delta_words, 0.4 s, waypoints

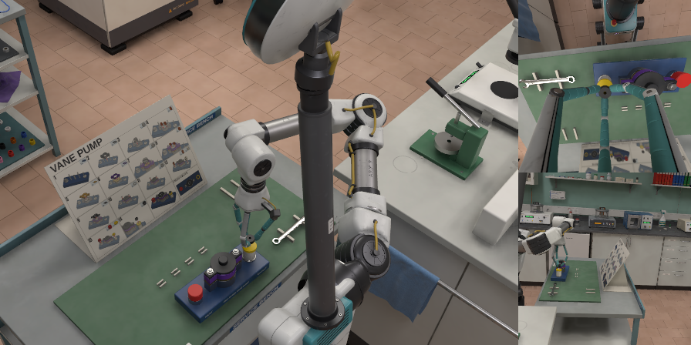R 33 1253 982, 0 100 0, -98 0 -20, 19, tips 0 -15 199, 14 9 199, -14 8 199. Camera 1375, 3 72 70, 100 -5 0

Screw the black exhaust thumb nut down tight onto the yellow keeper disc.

R down 3 near 1 tipaway 0 close 15t500509497i489494496m511492496
